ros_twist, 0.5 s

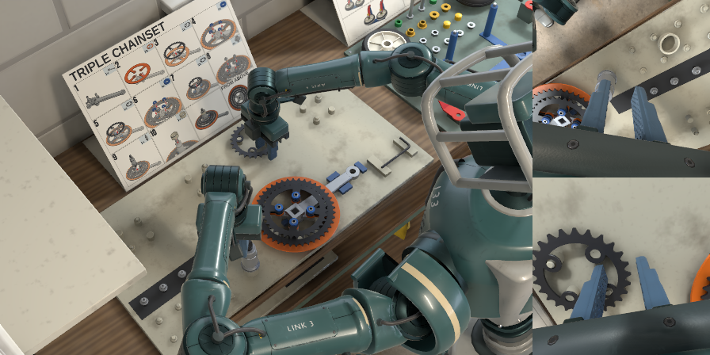R 582 5 36, 1 0 -100, -100 10 -1, 34. L 379 285 173, -1 0 -100, 75 66 0, 25. Base. Camera -178 693 1347, 43 -39 -81, -71 -70 -4

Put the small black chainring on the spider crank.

right_twist: {linear: {x: 0.000, y: 0.000, z: 0.000}, angular: {x: 0.00, y: 0.00, z: 0.00}}
right_gripper: {position: 0.000}
left_twist: {linear: {x: 0.000, y: 0.000, z: 0.000}, angular: {x: 0.00, y: 0.00, z: 0.00}}
left_gripper: {position: 0.025}
cmd_vel: {linear: {x: 0.000, y: 0.000}, angular: {z: 0.000}}
